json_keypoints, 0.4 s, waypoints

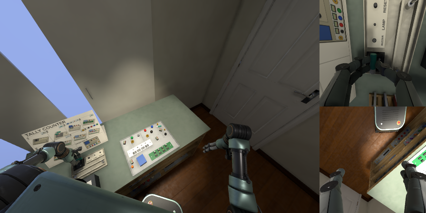R 452 -258 1014, 0 0 -100, 0 100 0, 126, tips 0 -75 146, 12 74 147, -12 74 147. L 243 650 855, 7 6 -100, -73 -68 -9, 8, tips 0 13 145, 12 -12 146, -12 -12 146. Base. Head 14 46. Camera 130 21 1664, 68 16 -72, 23 -97 0
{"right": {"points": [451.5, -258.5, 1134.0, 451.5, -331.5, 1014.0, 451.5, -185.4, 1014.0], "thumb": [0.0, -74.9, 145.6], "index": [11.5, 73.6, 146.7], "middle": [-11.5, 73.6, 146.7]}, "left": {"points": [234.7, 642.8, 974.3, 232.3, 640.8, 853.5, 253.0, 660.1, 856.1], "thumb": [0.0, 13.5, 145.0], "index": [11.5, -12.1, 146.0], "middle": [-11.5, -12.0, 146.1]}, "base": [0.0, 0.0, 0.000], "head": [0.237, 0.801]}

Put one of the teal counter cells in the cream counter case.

{"right": {"points": [451.6, -259.1, 1133.8, 451.5, -332.1, 1013.8, 451.5, -186.0, 1013.9]}, "left": {"points": [223.3, 667.4, 974.0, 224.5, 669.3, 853.6, 238.7, 683.2, 855.6], "thumb": [0.0, -0.8, 138.9], "index": [11.5, -1.1, 141.9], "middle": [-11.5, -1.0, 142.0]}, "base": [0.0, -0.1, 0.000]}
